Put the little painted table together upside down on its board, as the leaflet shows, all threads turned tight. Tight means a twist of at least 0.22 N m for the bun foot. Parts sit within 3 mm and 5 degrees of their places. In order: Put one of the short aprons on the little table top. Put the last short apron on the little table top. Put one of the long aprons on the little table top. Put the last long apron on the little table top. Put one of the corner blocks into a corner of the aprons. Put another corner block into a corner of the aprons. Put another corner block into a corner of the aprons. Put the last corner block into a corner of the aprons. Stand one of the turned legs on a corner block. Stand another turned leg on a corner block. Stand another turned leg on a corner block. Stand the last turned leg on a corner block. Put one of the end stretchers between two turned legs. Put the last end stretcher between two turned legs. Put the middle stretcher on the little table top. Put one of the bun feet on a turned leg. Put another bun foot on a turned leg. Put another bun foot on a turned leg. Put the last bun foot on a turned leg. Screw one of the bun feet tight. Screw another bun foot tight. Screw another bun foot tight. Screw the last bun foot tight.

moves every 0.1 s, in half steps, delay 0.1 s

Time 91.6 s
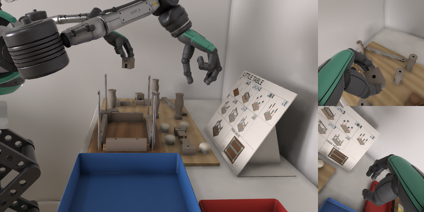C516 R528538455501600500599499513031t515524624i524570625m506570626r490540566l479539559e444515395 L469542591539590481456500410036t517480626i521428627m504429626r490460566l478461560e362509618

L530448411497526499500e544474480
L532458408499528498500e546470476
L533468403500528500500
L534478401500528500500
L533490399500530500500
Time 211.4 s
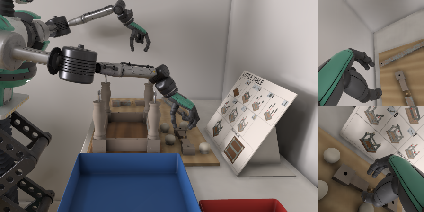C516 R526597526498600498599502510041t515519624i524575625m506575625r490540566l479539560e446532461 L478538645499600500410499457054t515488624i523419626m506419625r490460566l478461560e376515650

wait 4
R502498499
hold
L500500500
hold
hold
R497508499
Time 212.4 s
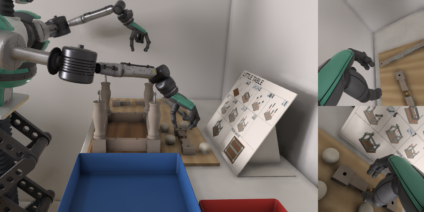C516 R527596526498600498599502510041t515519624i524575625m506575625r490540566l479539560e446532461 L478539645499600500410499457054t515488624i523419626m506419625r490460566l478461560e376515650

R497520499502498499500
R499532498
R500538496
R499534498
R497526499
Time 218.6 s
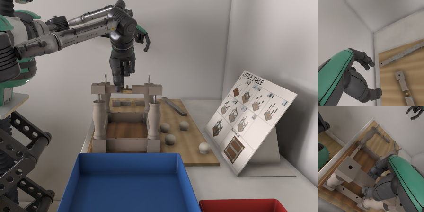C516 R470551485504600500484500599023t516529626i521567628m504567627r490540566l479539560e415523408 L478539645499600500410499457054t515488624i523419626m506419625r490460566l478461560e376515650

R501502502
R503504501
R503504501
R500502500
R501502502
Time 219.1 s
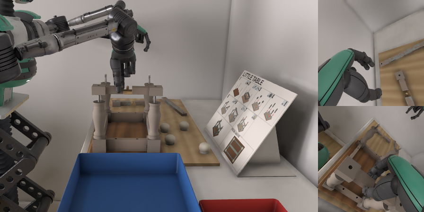C516 R471552485504600500484500599023t516529626i521567628m504567627r490540566l479539560e415523408 L478539645499600500410499457054t515488624i523419626m506419625r490460566l478461560e376515650

R501502502
R503502501
R503502501
hold
R500504500
hold
R499504498
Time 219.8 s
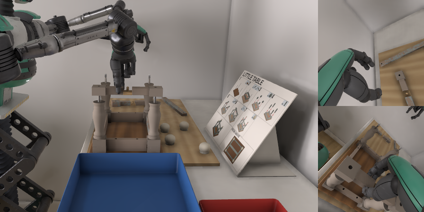C516 R471553485504600500484500599023t516529626i521567628m504567627r490540566l479539560e415523408 L478539645499600500410499457054t515488624i523419626m506419625r490460566l478461560e376515650

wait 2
R497502499
R497500497
hold
R497502499
R497502499
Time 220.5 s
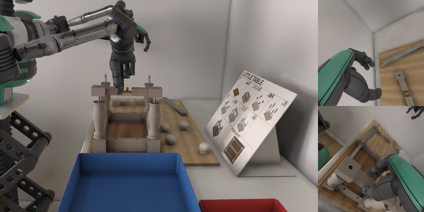C516 R470553485504600500484500599023t516529626i521567628m504567627r490540566l479539560e415523408 L479539645499600500410499457054t515488624i523419626m506419625r490460566l478461560e376515650

R497502499
R497502499
R497502497
hold
R499502498
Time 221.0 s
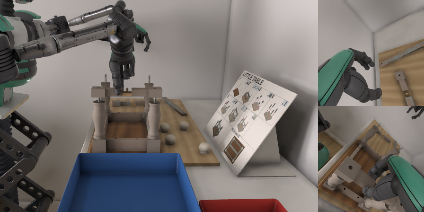C516 R470554485504600501484500599023t516529626i521567628m504567627r490540566l479539560e414523407 L479539645499600500410499457054t515488624i523419626m506419625r490460566l478461560e376515650

R500502500
hold
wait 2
R500502500
R500506500
R497508499
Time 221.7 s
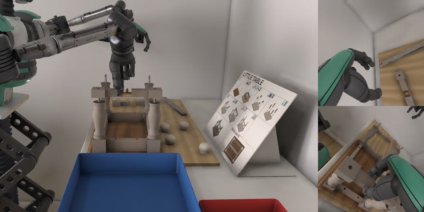C516 R470554485504600500484500599023t516529626i521567628m504567627r490540566l479539560e414524407 L478539645499600500410499457054t515488624i523419626m506419625r490460566l478461560e376515650

R497508499
R500510500501498502500
R500510500
R498510501
R498510501
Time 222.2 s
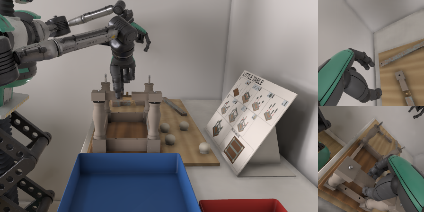C516 R470557485503600501483500599023t516529626i521567628m504567627r490540566l479539560e415524407 L478539645499600500410499457054t515488624i523419626m506419625r490460566l478461560e376515650

R500508500
R499506498
hold
hold
hold
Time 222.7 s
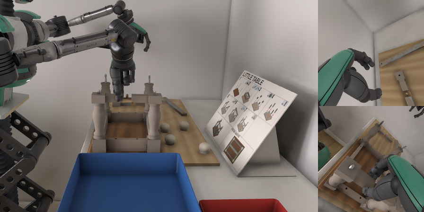C516 R470559485503600501483500599023t516529626i521567628m504567627r490540566l479539560e414525407 L478539645499600500410499457054t515488624i523419626m506419625r490460566l478461560e376515650

R500502500499500503500t499502499i500496499m500496499 L499516498499486498500t500494500i500505500m500505500
R500500500t499500500i500499500m500499500 L499536498499472498500
Rt500499500i500501500m500501500 L498556496500460500500i500505500m500505500
R499496498499500498500i500502500m500502500 L499568494501450502500t500497500
R499488498t500499500i499503500m500503500 L499574494500444500500t501489499i500506499m500505499r500500498l500500498e525500497
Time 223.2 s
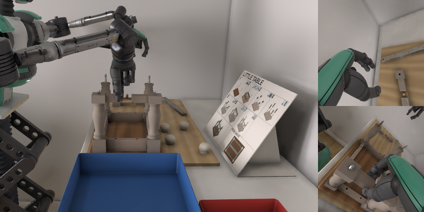C516 R470559485502600500483500599026t516527626i521568628m504568627r490540566l479539560e415525408 L478547645500600500421499438043t515483624i523425626m506424625r490460566l478461560e376516650

R498474501t500498500i499503500m500503500 L497576495500444500500t500499500i500501500m500501500r499500500l501500500
R498450501t500494499i500506499m501506499 L497576495500444500500i500499500r500500501
R499430498502502499500t500491498i502507498m502509498 L497578495498444501500r500500501l500500501
R508424488502514499500t500493499i503504498m502506499e500474500 L498576496498444501500m500499500
R514430474501528502500t500497499i502501499m501501499 L498574496500444500500
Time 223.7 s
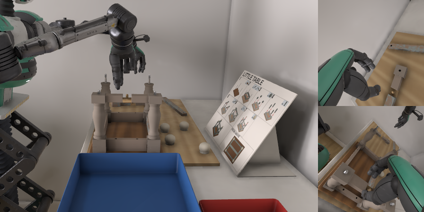C516 R470547485503600501485500599041t516520625i521576626m505576626r490540566l479539560e415523408 L478568643500600499462499407040t515481624i524426625m506426625r490460566l479461560e385517648

R520454458501540502500m501498500 L497576495500444500500
R525482449501548502500i501499500 L497576495500444500500
R528496445500552500500m501499500 L497574495500444500500
R528498445500552500500 L499572494500446500500e551520472
R528498445500552500500 L498564496500462500500
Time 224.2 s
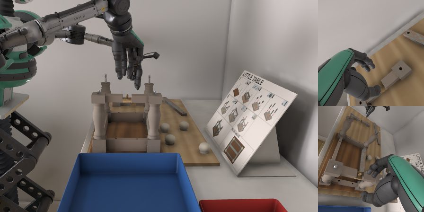C516 R476539473502600500526500597042t516519624i524575626m506575626r490540566l479539560e409519404 L477588642501600499513499401040t515481624i524425625m506425625r490460566l478461560e398522643

R529498447500552500500 L499550498500482500500
R527496448500550500500 L500528500500494500500
R526496446500550500500 L500508500
R526498446500552500500
R526498446500552500500
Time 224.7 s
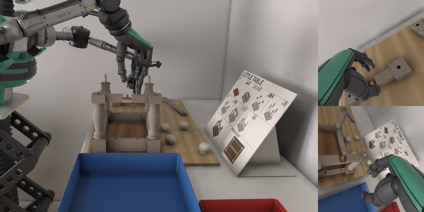C516 R484539458501600499567500574042t516519624i524575626m507575626r490540566l479539560e401519400 L477597642501600499526499403040t515481624i524425625m506425625r490460566l478461560e404526639

R526498446500552500500
R529498447500552500500
R529498447500552500500
R528498445500550500500
R526498446500550500500
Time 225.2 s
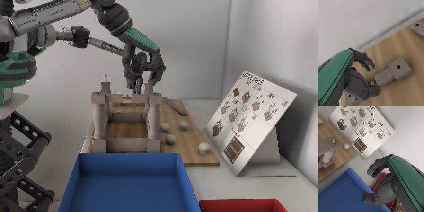C516 R491538444500600499594500534042t516519624i524575626m507575626r490540566l479539560e398519399 L477597642501600499526499403040t515481624i524425625m506425625r490460566l478461560e404526639

R527498448500552500500
R527498448500552500500
R527496448502550499500e512494503
R522498457500542500500e513492505
R516496468500532500500
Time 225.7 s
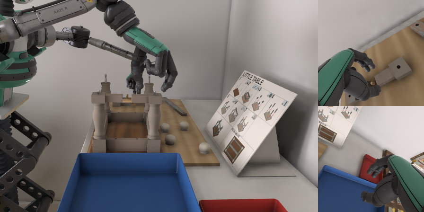C516 R498538430499600501599501488042t516519624i524575626m507575626r490540566l479539560e400519400 L477597642501600499526499403040t515481624i524425625m506425625r490460566l478461560e403526640

R510498482500518500500
hold
hold
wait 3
R498502501
hold
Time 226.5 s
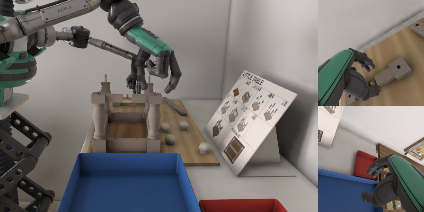C516 R500538427499600500597501477042t516519624i524575626m507575626r490540566l479539560e402518401 L477597642501600499526499403040t515481624i524425625m506425625r490460566l478461560e403526640

hold
hold
L500510500
L503520501501500502500
L504530500
L504536500
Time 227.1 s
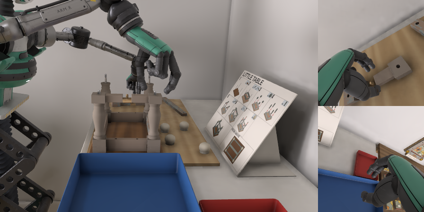C516 R500538427499600500597501477042t516519624i524575626m507575626r490540566l479539560e401518401 L477599642500600499526499403040t515481624i524425625m506425625r490460566l478461560e404527639

L500534500
L500524500
L498512501
hold
hold
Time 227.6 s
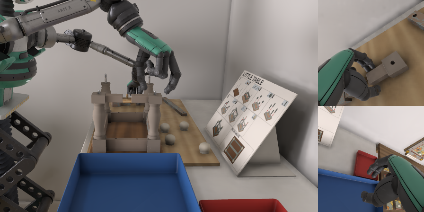C516 R500538427499600500597501477042t516519624i524575626m507575626r490540566l479539560e401518401 L478607642500600500526500403040t515481624i524425625m506425625r490460566l478461560e406530637

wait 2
Lt501491500i497507500m498507500
Lt501486500i498506501m498507501
Lt501488500i499506501m498508500
Li500506500m499506499
Lt501491499i500507499m500509498
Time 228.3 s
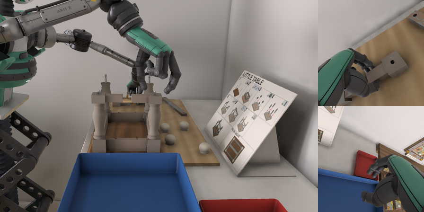C516 R500538427499600500597501477042t516519624i524575626m507575626r490540566l479539560e401518401 L478607642500600500526500403025t516471625i521431626m504431626r490460566l478461560e406530638

Lt501487498i500508500m500510498
Lt502482496
Lt501481496i499509499
Li499511497
Lt500483495
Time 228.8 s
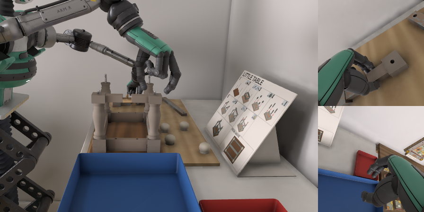C516 R500538427499600500597501477042t516519624i524575626m507575626r490540566l479539560e401518401 L477606642500600500525500403023t516471626i522433628m503433627r490460566l478461560e406530638

hold
hold
L499476494500502500500
L501452482e495478504
L501434455500502500500e503472501
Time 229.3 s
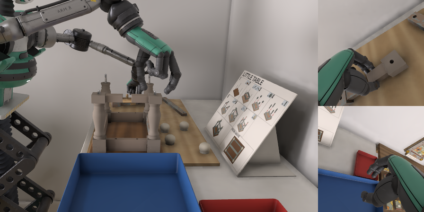C516 R500538427499600500597501477042t516519624i524575626m507575626r490540566l479539560e401518401 L477603641500600500525500403022t516471626i521433627m503434627r490460566l478461560e405529638

L501428427500504500500e511474495
L501428411500506500500e517478490
L505424410500506500500
L503428411
L500428410499504503500e533460472
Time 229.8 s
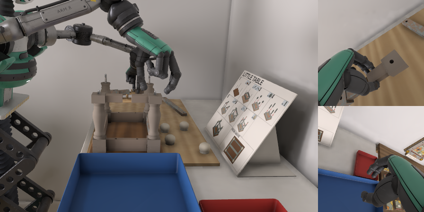C516 R500538427499600500597501477042t516519624i524575626m507575626r490540566l479539560e401518401 L478585621501600500521500402022t516471626i521433627m503434627r490460566l478461560e408523636

L502428409499506503500e536434464
L503426411500506500500e535426457
L500428410500506500500e529422453
Re500502500 L500428410498506501500e528422445
L503428411498506501500e523418436
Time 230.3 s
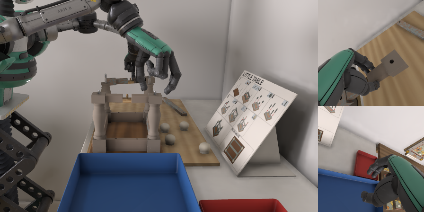C516 R500538427499600500597501477042t516519624i524575626m507575626r490540566l479539560e401518401 L478566597500600500516500401022t516471626i521433627m503434627r490460566l478461560e416507627

L501428411498506501500e517418431
L501428411498506501500e511418422
L501430411e505424416
L503426411500504500500e499428412
L500434414500506500500e498444415
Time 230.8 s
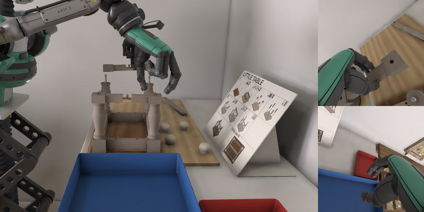C516 R500538427499600500597501477042t516519624i524575626m507575626r490540566l479539560e402518401 L478547573500600499512499401022t516471626i521433627m503434627r490460566l478461560e420486607

L500464423500506500500e504472432
L501502440e515500451
L502530466498502501500e516512477
L502542490
L498528501
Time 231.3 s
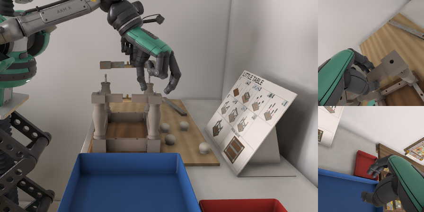C516 R500538426499600500597501477042t516519624i524575626m507575626r490540566l479539560e401518401 L479545558500600500509500400022t516471626i521433627m503434627r490460566l478461560e422479592

hold
L498498501
L500498500
L500500500501502502500
L501504502500504504500
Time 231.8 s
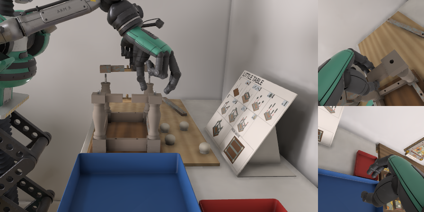C516 R500538427499600500597501477042t516519624i524575626m507575626r490540566l479539560e401518401 L479547558500600499508499400022t516471626i521433627m503434627r490460566l478461560e423481592

L501508502499508507500
L501510502
L500508500
L498508501
L498510501
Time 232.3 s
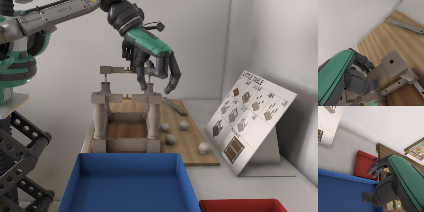C516 R500538427499600500597501477042t516519624i524575626m507575626r490540566l479539560e401518401 L479549558496600499505499400022t516471626i521433627m503434627r490460566l478461560e423482592

L500510500
L500508500
L500504500
hold
hold
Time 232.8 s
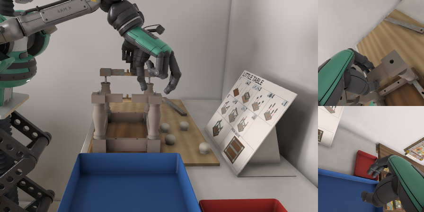C516 R500538427499600500597501477042t516519624i524575626m507575626r490540566l479539560e401518401 L479552558496600499505499400022t516471626i521433627m503434627r490460566l478461560e424483592

L499502498
L499506498501500502500
L499506498
L497504499
L497502499
L497502499
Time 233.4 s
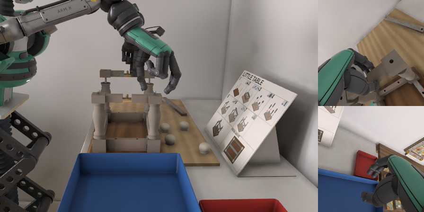C516 R500538427499600500597501477042t516519624i524575626m507575626r490540566l479539560e401518401 L478553558496600500505500400022t516471626i521433627m503434627r490460566l478461560e425484592

L497502499
L497502499
L497502499
L497502499
L500502500
hold
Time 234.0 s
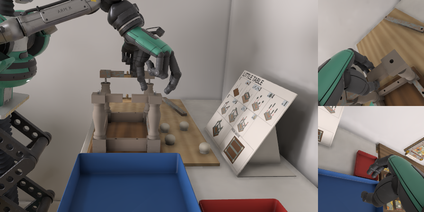C516 R500538427499600500597501477042t516519624i524575626m507575626r490540566l479539560e401518401 L478554558496600500505500400022t516471626i522433627m503434627r490460566l478461560e425484592

L500502500
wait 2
L500506500
L500510500
L500514500
L500518500
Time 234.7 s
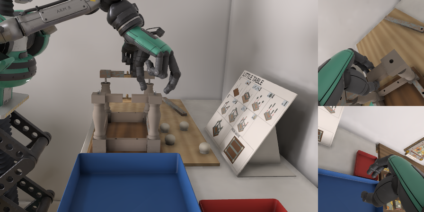C516 R500538427499600500597501477042t516519624i524575626m507575626r490540566l479539560e401518401 L478554558496600500505500400022t516471626i521433627m503434627r490460566l478461560e425484592

L501522502
L501522502
L500520500499500498500
L500518500
L501510502t498498499
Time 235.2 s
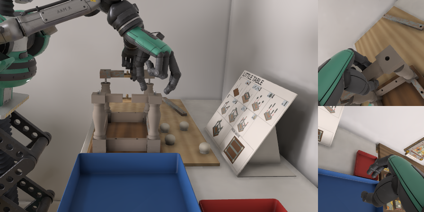C516 R500538426499600500597501477042t516519624i524575626m507575626r490540566l479539560e401518401 L479559558496600499504499400012t516466625i521437626m504440625r490460566l478461560e426486592

L500506504t498502500
L499502503t497505500
Lt498503500i500505499
Li500505499
Lt500498500
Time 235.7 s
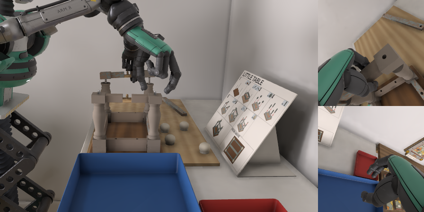C516 R500538427499600500597501477042t516519624i524575626m507575626r490540566l479539560e401518401 L479560559497600499505499400013t513470624i521442625m504442624r490460566l478461560e426487593

L499500498t499508500i500494500m500492501
Lt499515499i499494500m501493500
Lt499516499i498494500m501493500
Lt500508499i498494499m500492500
Lt500499500i499494499m500491501
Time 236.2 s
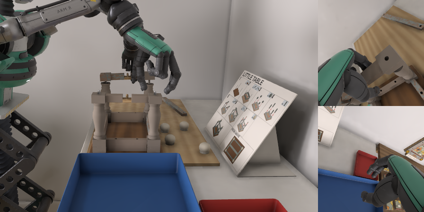C516 R500538427499600500597501477042t516519624i524575626m507575626r490540566l479539560e401518401 L479560558497600499504499400035t512485624i520435626m505434624r490460566l478461560e426487593

Li501494499
Li503492500m500496500
Lt500498500i502494501
Li501497501
hold
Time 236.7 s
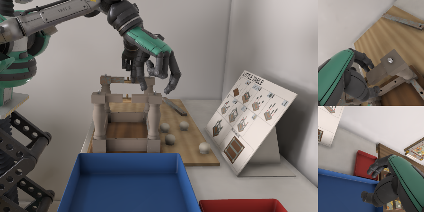C516 R500538427499600500597501477042t516519624i524575626m507575626r490540566l479539560e401518401 L479560558497600499504499400041t512481624i521425626m504425625r490460566l478461560e426487593

Li499501500
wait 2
L500490500t503501501i503500500m502500501e497490493
L500478500
L499464503
L497456508
L494446520
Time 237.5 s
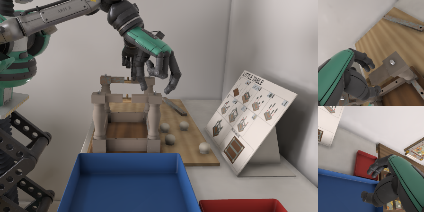C516 R500538427499600500597501477042t516519624i524575626m507575626r490540566l479539560e401518401 L479556558497600499505500400042t515482625i524425626m506425626r490460566l478461560e425484592

L491440533
L492446535
L493460528
L495478513
hold
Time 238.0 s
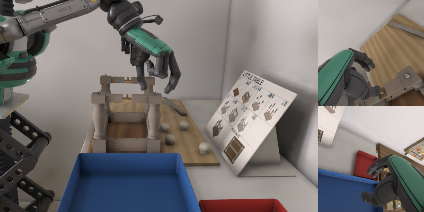C516 R500538427499600500597501477042t516519624i524575626m507575626r490540566l479539560e401518401 L477543565497600499505499400042t515482625i524425626m506425626r490460566l478461560e420479598

hold
hold
B500500499
B500500491
B500500475
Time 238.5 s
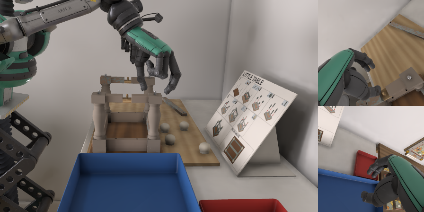C516 R500538426499600500597501477042t516519624i524575626m507575626r490540566l479539560e401518400 L477542566497600499505499400042t515482625i524425626m506425626r490460566l478461560e419479599

B500500458
B500500444
B499500436
B499500432
B500501435
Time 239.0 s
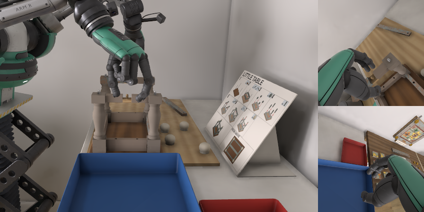C516 R483538405499600500592501462042t516519624i524575626m507575626r490540566l479539560e381518395 L482542546496600500488499401042t515482625i524425626m506425626r490460566l478461560e431479588

B500501442
B500500455
B500500471
B500500488
L501500502
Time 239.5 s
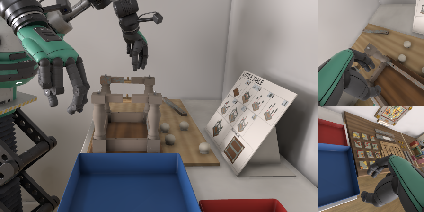C516 R458538383500600501584501445042t516519624i524575626m507575626r490540566l479539560e357518393 L484542522497600501470500405042t515482625i524425626m506425626r490460566l478461560e442479573

hold
hold
hold
L502498504t500498500i500501500m500501500
L508496523500506500500
